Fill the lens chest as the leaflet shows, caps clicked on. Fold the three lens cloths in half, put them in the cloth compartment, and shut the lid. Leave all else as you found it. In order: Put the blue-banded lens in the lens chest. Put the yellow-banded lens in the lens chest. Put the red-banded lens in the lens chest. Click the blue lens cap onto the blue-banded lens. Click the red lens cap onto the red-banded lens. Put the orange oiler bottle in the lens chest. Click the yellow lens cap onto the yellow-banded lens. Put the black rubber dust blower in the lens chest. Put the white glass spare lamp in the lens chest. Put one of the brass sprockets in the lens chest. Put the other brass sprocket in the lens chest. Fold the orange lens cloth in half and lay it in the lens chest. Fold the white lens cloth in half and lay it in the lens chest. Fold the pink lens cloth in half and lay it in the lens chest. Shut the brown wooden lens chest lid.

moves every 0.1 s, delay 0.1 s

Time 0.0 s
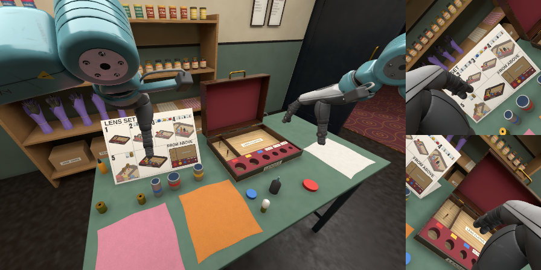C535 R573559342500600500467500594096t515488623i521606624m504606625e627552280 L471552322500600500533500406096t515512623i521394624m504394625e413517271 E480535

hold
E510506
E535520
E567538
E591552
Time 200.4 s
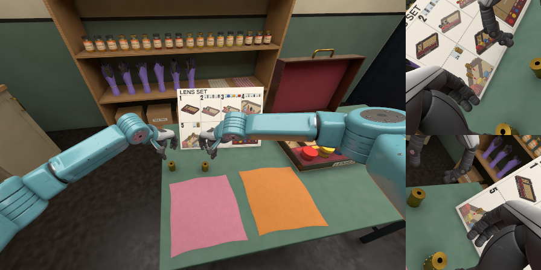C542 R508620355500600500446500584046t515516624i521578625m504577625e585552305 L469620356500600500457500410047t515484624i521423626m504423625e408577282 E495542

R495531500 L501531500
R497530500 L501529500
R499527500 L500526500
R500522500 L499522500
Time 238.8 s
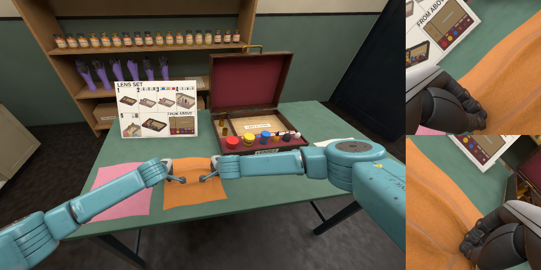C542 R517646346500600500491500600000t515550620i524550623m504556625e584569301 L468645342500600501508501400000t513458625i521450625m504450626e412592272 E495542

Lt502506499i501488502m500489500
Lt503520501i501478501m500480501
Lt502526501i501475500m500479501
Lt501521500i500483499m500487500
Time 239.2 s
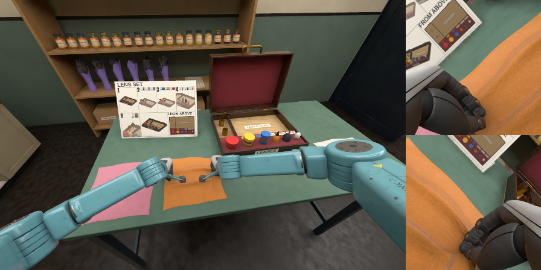C542 R517646347500600500491500600000t515550620i524550624m505556625e584569301 L468644342500600501508501400008t515462624i521441627m504440625e411592272 E495542

Lt500511499i500491499m500491499
hold
hold
hold
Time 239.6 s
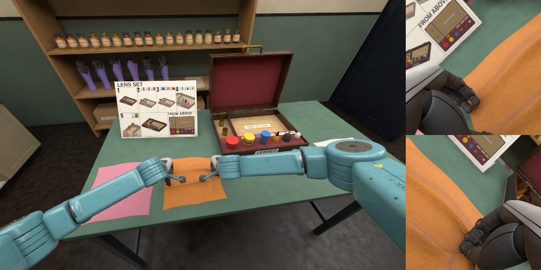C542 R517646347500600500491500600000t515550620i524550624m505556625e584569301 L468644342500600501508501400044t515483624i521423625m504424625e411592272 E495542

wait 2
L501502499
L501503498
L501503497
L501502498
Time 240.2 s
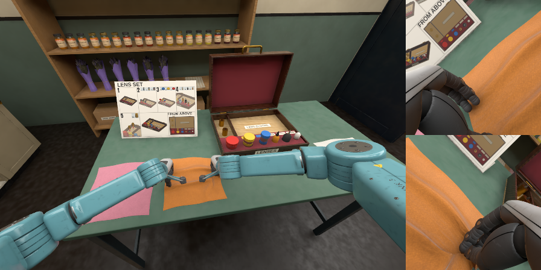C542 R517646347500600500491500600000t515550620i524550624m505556625e584569301 L468644342500600501508501400045t515483624i521423625m504423625e412592272 E495542

hold
L500501499
hold
hold
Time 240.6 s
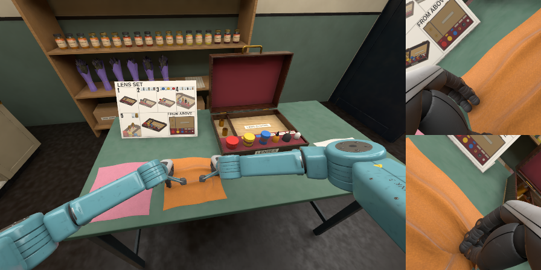C542 R517646347500600500491500600000t515550620i524550624m505556625e584569301 L468645341500600501508501400046t515483624i521423625m504423625e411593271 E495542

hold
L500501501
L500503501
L500504500
L500505500
L500506500
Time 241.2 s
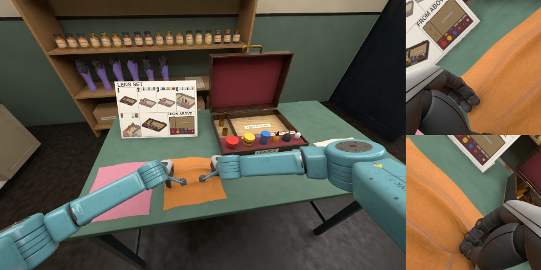C542 R517646347500600500491500600000t515550620i524551624m505556625e584569301 L468645341500600501508501400046t515483624i521423625m504423625e412593271 E495542

hold
Lm501499501
L500505499i500499500
hold
hold
L500505499499500500500t501500501m500498501
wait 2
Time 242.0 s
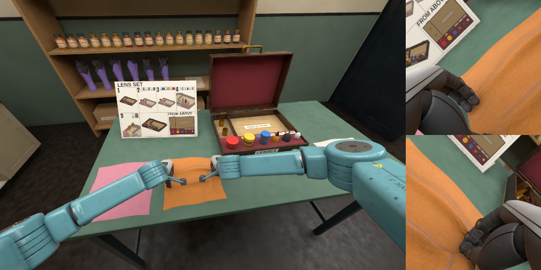C542 R517646347500600500491500600000t515550620i524551624m505556625e584569301 L468645342500600501508501400046t515484624i521423625m504423625e412593271 E495542

Lt500497500i500502500m500502500
Lt500495500i500505500m500505500
hold
Lt500494500i500505500m500505500
Lt501499500i500505500m501500500
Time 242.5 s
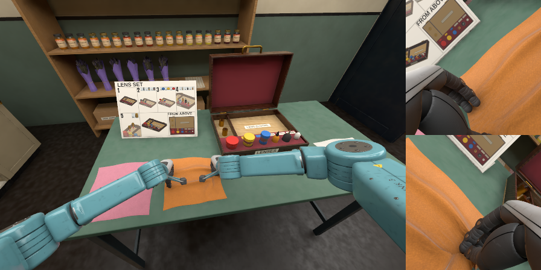C542 R517646347500600500491500600000t515550620i524551624m505556625e584569301 L468645342500600501508501400043t515483625i521427625m504425626e412593271 E495542

Li500505500
Li500505500
Li500505500
Li500505500
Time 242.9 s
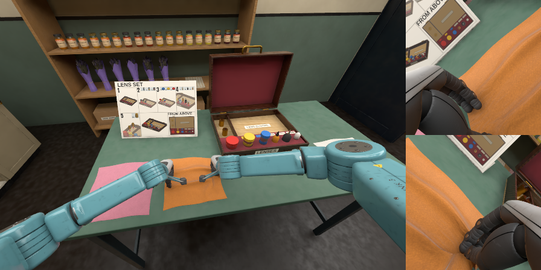C542 R517646347500600500491500600000t515550620i524551624m505556625e584569301 L468645342500600500508500400041t515483625i521432625m504424625e412593271 E495542

Li500506500
Li500507500
Lt501491499i500505499m499502500
Lt501479496i500512496m500507499
Lt502469491i499520492m500511497
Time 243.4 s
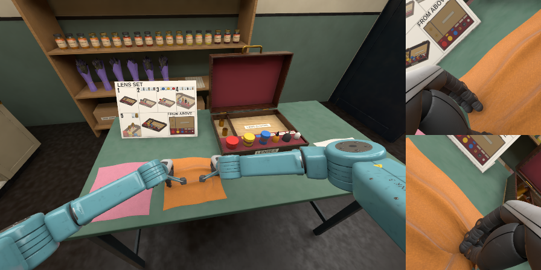C542 R517646347500600500491500600000t515550620i524551624m505556625e584569301 L468645342501600501508501400031t515477624i521436626m504427625e412593271 E495542

Lt503471491i499521492m500511497
Li499513495m500511497
Li499511496m500507499
Lt502485494i499513495m500506499
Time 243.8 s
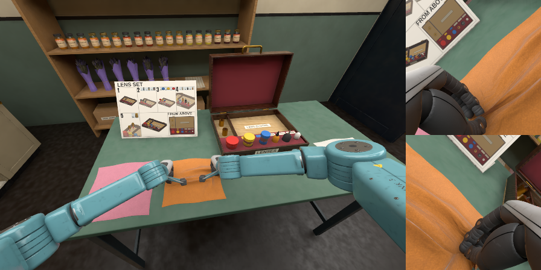C542 R517646347500600500491500600000t515550620i524551624m505556625e584569301 L468646342500600501508501400004t516461621i520447622m504437622e412593271 E495542

Lt502484494i500515495m500504500
Lt502483493i500516494m500504500
Lt502481493i499517494m500504500
Lt502480492i496517493m500504500
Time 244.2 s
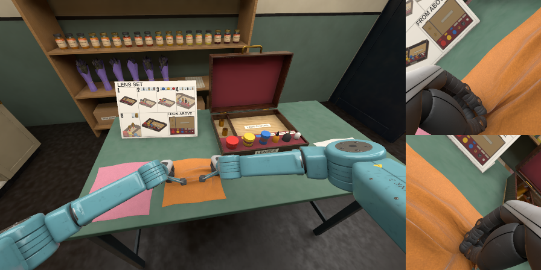C542 R517646347500600500491500600000t515550620i524551624m505556625e584569301 L468646342501600501508501400000t517461621i524449624m504444622e412593271 E495542

Lt502479491i495518492m500504499
Lt502478491i496519492m500504499
Li497520491
R500501500 L499504499t503477490m500503499
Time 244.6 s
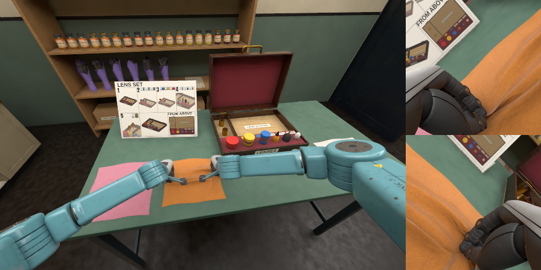C542 R517646347500600500491500600000t515550620i524551624m505556625e584569301 L468645342501600501508501400000t516461622i522449625m504446622e412593271 E495542

R500499500 L499502499t503475489i497521490m500504499
R500495500 L498499499
R499491500m500490495 L498494498
R499485500 L499488499t504475489i498522490m501504499
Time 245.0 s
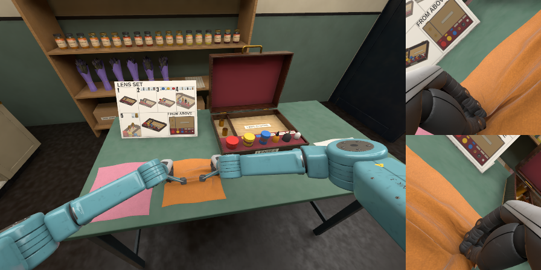C542 R517644346500600500491500600000t515550620i524550624m505555625e585568301 L468644341500600500508500400000t514460623i521450625m504448622e412593271 E495542

R500481500 L500481500
R500477501t504517491 L500477500i498522489
R500475501 L501475500t505475488i497522489m500505498
R500474500 L500474501
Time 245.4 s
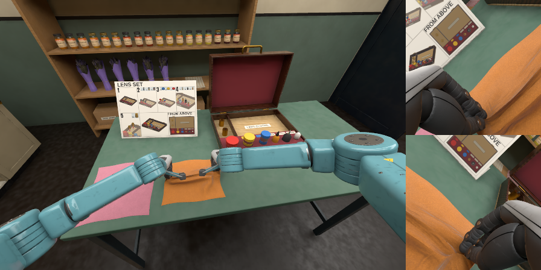C542 R517636347500600500491500600000t515550620i524550623m504555625e586564302 L468636341501600500508500400000t513459623i521451625m505448623e411591272 E495542

R500474500 L500474501
R500474500 L500473501t505474488
R500474500 L500474500e498489509
R500473500 L500474500m500506497e498488509
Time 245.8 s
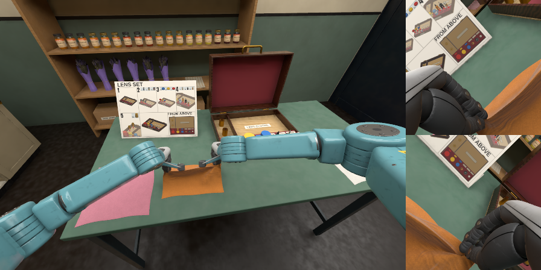C542 R517623346500600500491500600000t515550620i524550623m504555625e589557303 L468624341500600500508500400000t513459623i522452625m504447623e409587276 E495542

R500473500 L500474500
R500474499 L501474500
R501474499 L501474500
R501474499 L500474500
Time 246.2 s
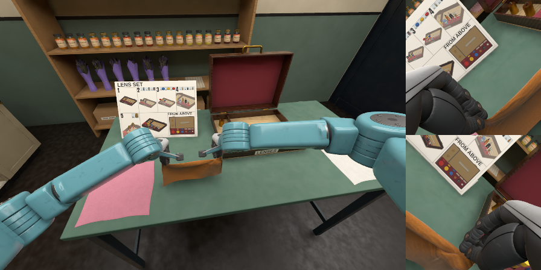C542 R517612346500600500491500600000t515550620i524550623m504555625e590551304 L468613341500600500508500400000t513458623i522452625m504447623e409583279 E495542

R501474499 L500473500500500501500
R500474499 L500474500499500501500
R500474499499501500500 L500474500
R501475499 L500475500
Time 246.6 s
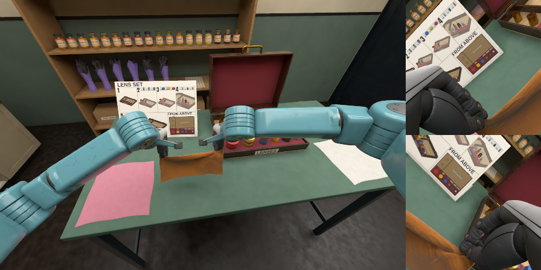C542 R517602346500600500491500600000t515551620i524550623m504555625e591547304 L468603341500600500508500400000t513458623i522452625m504447623e410580282 E495542

R501476499 L500476500
R501480499 L500479501
R500483499 L500484500
R500488500 L500488500
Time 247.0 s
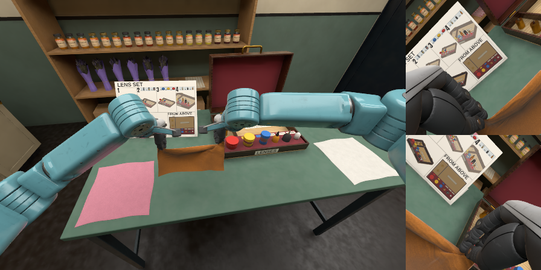C542 R518592345500600499492501600000t515551620i524550623m504555625e592541304 L468593341500600500508500400000t513458623i522452625m504447623e411575285 E495542

R500492500 L500492500e499493504
L500496501
R500499500
L500500500
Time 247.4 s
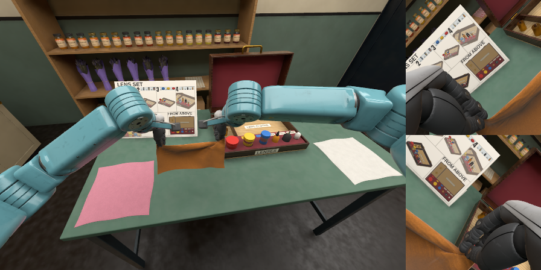C542 R518590345500600499492501600000t515551620i524550623m504555625e592540304 L468590341500600500508500400000t513458623i522452625m504447623e411573286 E495542

hold
hold
hold
hold
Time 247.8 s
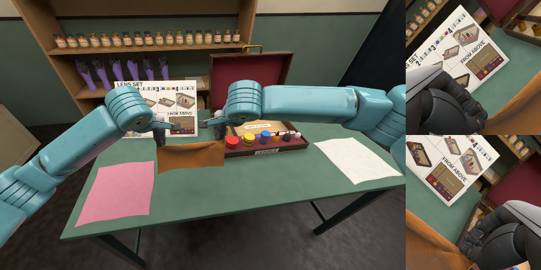C542 R518590345500600499492501600000t515551620i524550623m504555625e592540304 L468591341500600500508500400000t513458623i522452625m504447623e411573286 E495542

hold
hold
hold
hold
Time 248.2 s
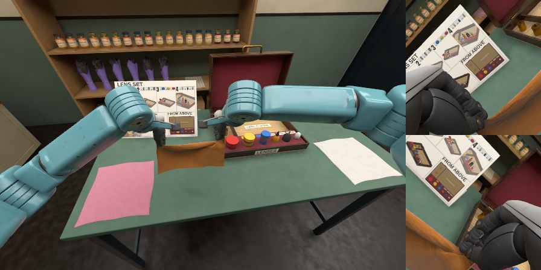C542 R518590345500600499492501600000t515551620i524550623m504555625e592540304 L468591341500600500508500400000t513458623i522452625m504447623e411573286 E495542

hold
hold
hold
hold
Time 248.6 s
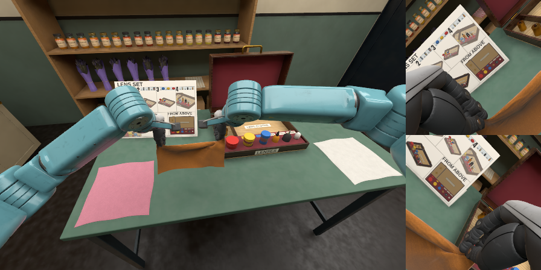C542 R518590345500600499492501600000t515551620i524550623m504555625e592540304 L468591341500600500508500400000t513458623i522452625m504447623e411573286 E495542

hold
hold
B502496500
B505489501
B509482502
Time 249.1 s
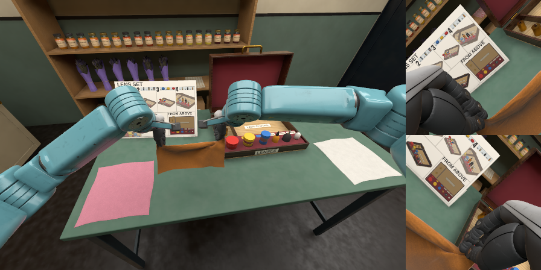C542 R518590345500600500492500600000t515551620i524550623m504555625e592540304 L469591341500600500508500400000t513458623i522452625m504447623e412573287 E495542

B513475502
B517468503
B520461504
B523455504
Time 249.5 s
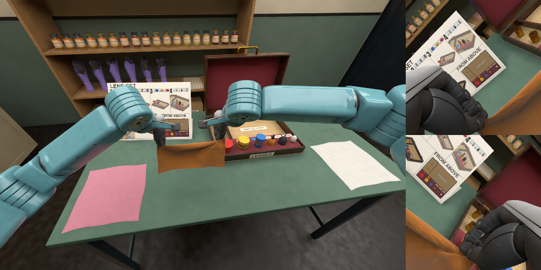C542 R518590345500600500492500600000t515551620i524550623m504555625e592540304 L469591341500600500508500400000t513458623i522452625m504447623e411573287 E495542

B526451504
B528447504
B529444505
R501500500 B530441505
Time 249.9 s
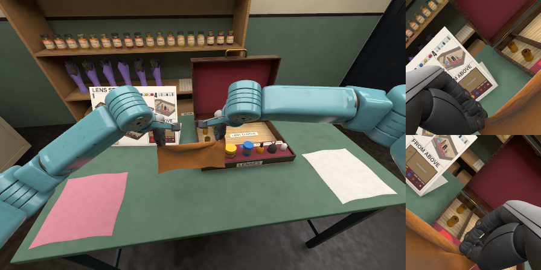C542 R518590345500600499492501600000t515551620i524550623m504555625e595540306 L469591341500600500508500400000t513458623i522452625m504447623e414573288 E495542

B531439505
B532439505
B532439506
B531440506
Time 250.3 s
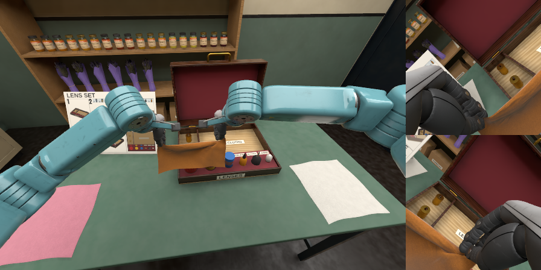C542 R518590345500600499492501600000t515551620i524550623m504555625e595540306 L468591341500600500508500400000t513458623i522452625m504447623e414573288 E495542

B529443505
B528446504
B526449504
B524454504
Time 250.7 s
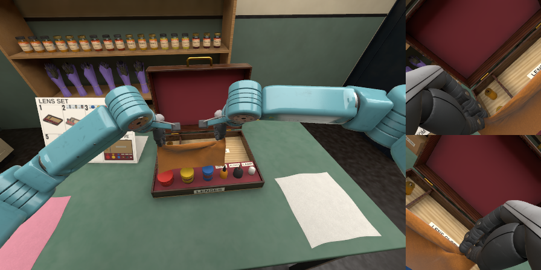C542 R518590345500600499492501600000t515551620i524550623m504555625e594540305 L468591341500600500508500400000t513458623i522452625m504447623e413573288 E495542

B521460504
B518465503
B514472502
B511479502
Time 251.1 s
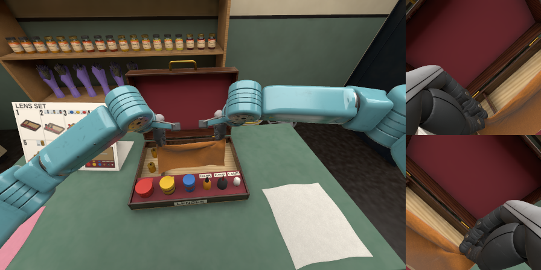C542 R518590345500600499492501600000t515551620i524550623m504555625e592540303 L468591341500600499508500400000t513458623i522452625m504447623e411573286 E495542

B507486502
B503493501
hold
hold
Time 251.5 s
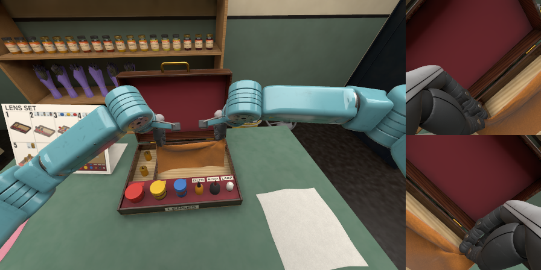C542 R518590345500600499492501600000t515551620i524550623m504555625e592540303 L468591341500600499508499400000t513458623i522452625m504447623e411573286 E495542

hold
hold
hold
hold
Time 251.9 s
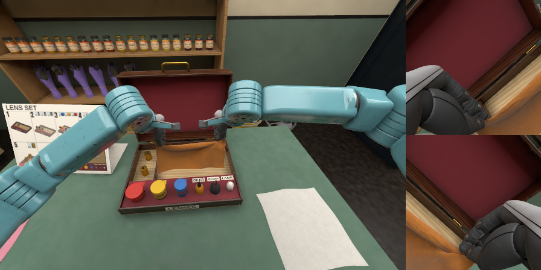C542 R518590345500600499492501600000t515551620i524550623m504555625e592540303 L468591341500600500508500400000t513458623i522452625m504447623e411573286 E495542

hold
hold
hold
hold
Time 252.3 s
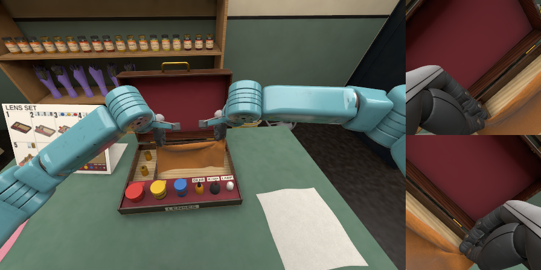C542 R518590345500600499492501600000t515551620i524550623m504555625e592540303 L468591341500600500508500400000t513458623i522452625m504447623e411573286 E495542

hold
hold
hold
hold
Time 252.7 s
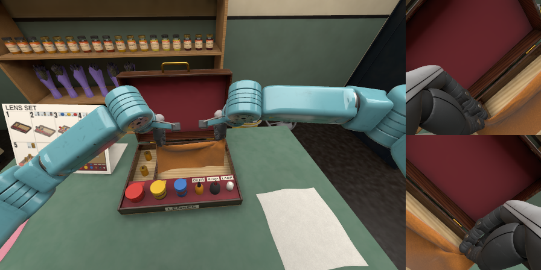C542 R518590345500600499492501600000t515551620i524550623m504555625e592540303 L468591341500600500508500400000t513458623i522452625m504447623e411573286 E495542

hold
hold
hold
hold
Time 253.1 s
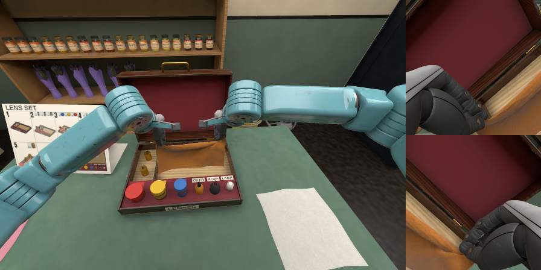C542 R518590345500600499492501600000t515551620i524550623m504555625e592540304 L468591341500600500508500400000t513458623i522452625m504447623e411573286 E495542

hold
hold
hold
R500502500 L500502500
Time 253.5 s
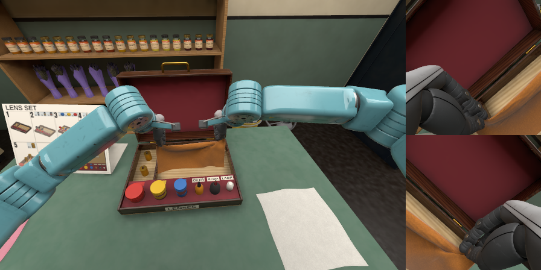C542 R518590345500600499492501600000t515551620i524550623m504555625e592540304 L468591341500600500508500400000t513458623i522452625m504447623e411573286 E495542

R500504500 L500504500
R500507500501500500500 L500507500501500500500
R501510500502500500500 L500510500502500500500
R501515499502500500500 L501514500503500500500
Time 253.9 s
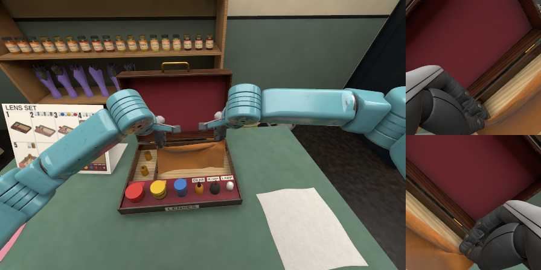C542 R518592345500600500492500600000t515551620i524550623m504555625e592540303 L468593341500600500508500400000t513458623i522452625m504447623e411573286 E495542

R501518499503500500500 L501518499503500500500
R501521500504500500500 L501521500503500500500
R501523500504500501500 L501522500503500500500
R501524500503500501500 L501523500504500501500
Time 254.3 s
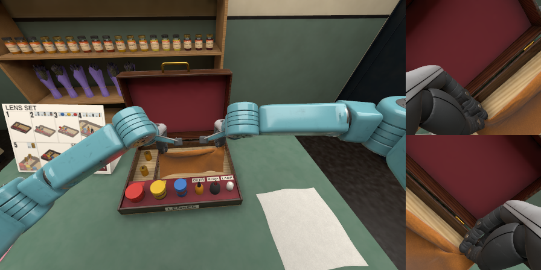C542 R518600345500600505492495600000t515551620i524550623m504555625e592545303 L469600342500600505508505400000t513458623i522452625m504447623e410578283 E495542

R502524499503500500500 L501523499504500501500
R501523499504500500500 L501523499504500500500
R501523500504500500500 L500523500504500500500
R501523501504500500500 L500523501504500500500
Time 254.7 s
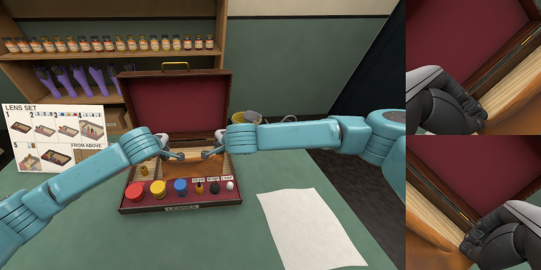C542 R519610345499599510492490599000t515551620i524550623m504555625e593551303 L469610341499599510508510401000t513458623i522452625m504447623e409583279 E495542

R501521503503500500500 L501521503503500500500
R500515509 L500515510502500500500e501502499
R499510516 L499509516
R499506519 L498504519
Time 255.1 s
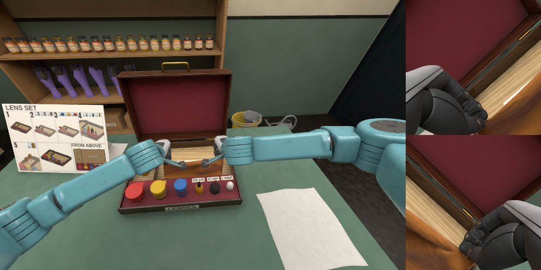C542 R519617348499599514492486599000t515551620i524550623m504555625e592555302 L469618345499599514508514401000t513458623i522452625m504447623e409586276 E495542

R499504519 L499503519
R499502516 L499502516
R499501513 L498502513
R499501509 L499501508
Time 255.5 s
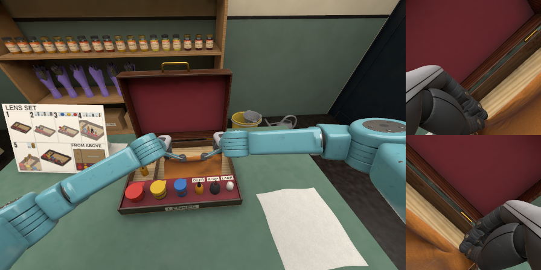C542 R519619355499599513492487599000t515551620i524550623m504555625e589556303 L469619352499599514507514401000t513458623i522452625m504447623e411585278 E495542

R499501505 L500501505
hold
R500500501
hold
R500500500
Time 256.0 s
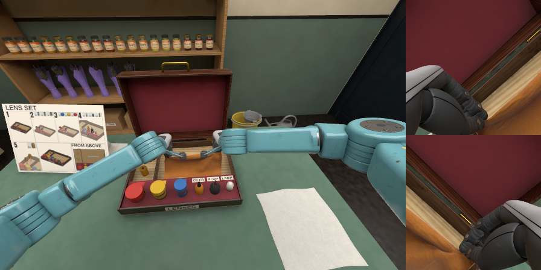C542 R518619357499599513492486599000t515551620i524550623m504555625e588556303 L469620354499599514507514401000t512458623i522452625m504447623e412584279 E495542

hold
L499500501
R500501502 L499501502
R500503505 L499503504499500500500
R499505507499501500500 L500505507
R499508510498501500500 L499507511498500500500
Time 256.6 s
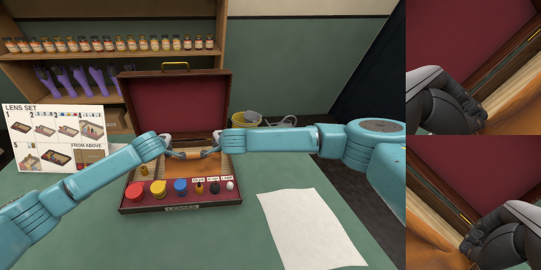C542 R518620358499599514492486599000t515551620i524550623m504555625e588556304 L468620354499599513507513401000t512458623i522452625m504447623e412584279 E495542

R499510514498500500500 L499510514497500500500
R499512516498500500500 L499512516497500499500
R499514517497500500500 L498514517497500500500
R499516517497500500500 L498516517497500500500
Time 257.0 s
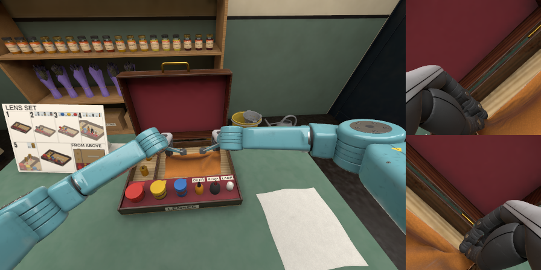C542 R518624363499599510493490599000t515551620i524550623m504555625e584558304 L468624360499600510507510401000t513458623i522452625m504447623e415584281 E495542

R499517516497500500500 L498517516497500500500
R499518515497500500500 L499518515497500499500
R499518515497500500500 L499518514498500499500
R499518513497500500500 L499518513498500500500
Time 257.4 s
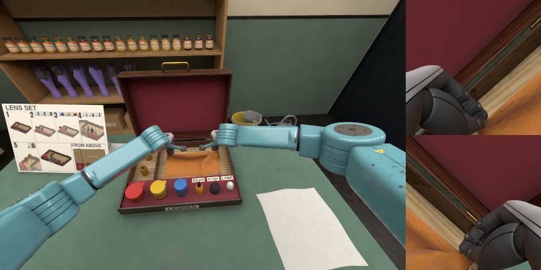C542 R517632371499600505493495600000t515551620i524550623m504555625e576561305 L467632367500600504507504400000t513458623i522452625m504447623e422583285 E495542

R499518511498500500500 L499517512498500500500
R499516510499500500500 L499516510498500500500
R499512508499500500500 L499513507
R499509505 L500509505499499500500
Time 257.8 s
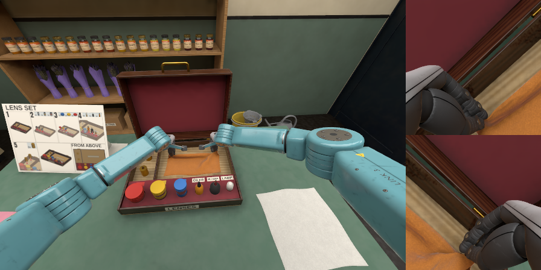C542 R517639375499600502493498600000t515551620i524550623m504555625e571564305 L467639371500600501507501400000t512458623i522452625m504447623e427583286 E495542

R500506503 L499506503
R501504502 L500504502
hold
R500500500
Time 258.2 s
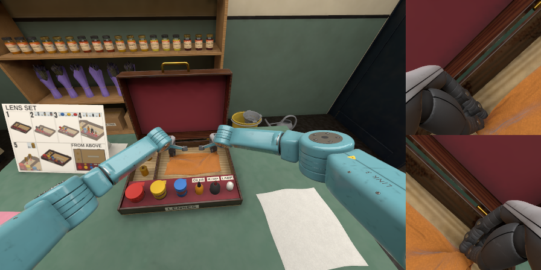C542 R517642377499600501493499600000t515551620i524550623m504555625e569566305 L467641373500600500508500400000t512458623i522452625m504447623e430583287 E495542

hold
hold
R500500501499500500500t504516492 Lt506476489i496520490
Rt503507496i496492496m500495497 Lt505484493i498512494m501502499
R500500500t501491502i498503500m500504499 Lt503501499i499496499m501494501
